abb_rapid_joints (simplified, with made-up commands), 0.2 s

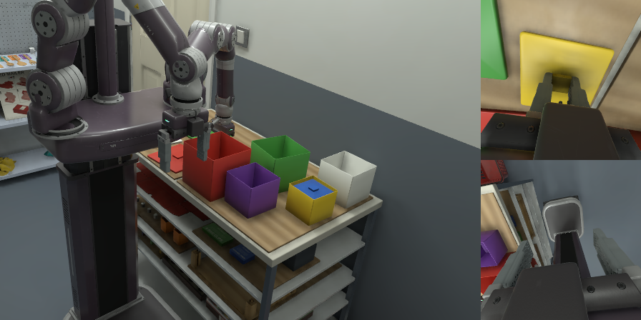R joints -30 11 14 113 0 42 30, 348 -19 1139, 0 0 -100, 0 -100 0, 94. L joints 121 67 21 80 1 13 -30, -145 535 809, 0 0 -100, 100 2 0, 27. Torso joints 830. Base. Camera 1075 -558 1619, -63 63 -46, 67 74 9
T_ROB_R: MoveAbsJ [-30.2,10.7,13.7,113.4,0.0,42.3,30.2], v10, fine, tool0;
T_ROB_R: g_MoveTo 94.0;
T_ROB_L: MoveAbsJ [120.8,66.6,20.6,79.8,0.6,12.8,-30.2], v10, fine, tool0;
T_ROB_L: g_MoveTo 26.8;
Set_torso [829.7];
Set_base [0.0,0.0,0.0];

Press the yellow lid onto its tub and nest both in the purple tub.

T_ROB_L: MoveAbsJ [120.8,66.6,20.7,79.9,0.7,12.7,-30.3], v10, fine, tool0;
T_ROB_L: g_MoveTo 0.3;
Set_base [0.1,0.0,0.0];
